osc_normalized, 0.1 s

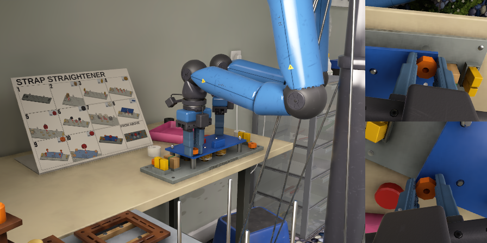R 315 -69 56, 0 0 -100, -36 93 0, 27. L 294 171 55, 0 0 -100, 38 93 0, 27. Base. Camera -185 1143 404, 46 -86 -24, -88 -47 0

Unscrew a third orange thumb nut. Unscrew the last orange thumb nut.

[-0.001, -0.002, 0.001, 0.000, 0.000, 0.000, 0.11, 0.000, 0.000, 0.000, 0.000, 0.000, 0.000, 0.18, 0.000, 0.000, 0.000]
